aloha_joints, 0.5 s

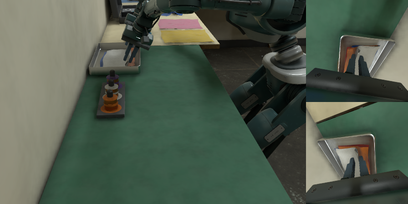R joints 69 56 -73 106 -112 69 -44, 531 -234 47, 41 18 -90, -91 -1 -42, 14. L joints 98 12 -110 90 -106 59 -6, 530 -33 46, 41 -16 -90, 91 1 41, 11. Torso joints 269. Base. Camera 478 1162 449, -3 -89 -45, -100 4 -1
[1.714, 0.207, -1.912, 1.574, -1.854, 1.022, -0.098, 0.10, 1.204, 0.986, -1.267, 1.841, -1.959, 1.197, -0.767, 0.13, 0.269, 0.000, 0.000, 0.000]

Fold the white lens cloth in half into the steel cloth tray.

[1.722, 0.209, -1.907, 1.581, -1.851, 1.029, -0.097, 0.17, 1.209, 0.990, -1.262, 1.846, -1.952, 1.205, -0.768, 0.17, 0.269, 0.000, 0.000, 0.000]
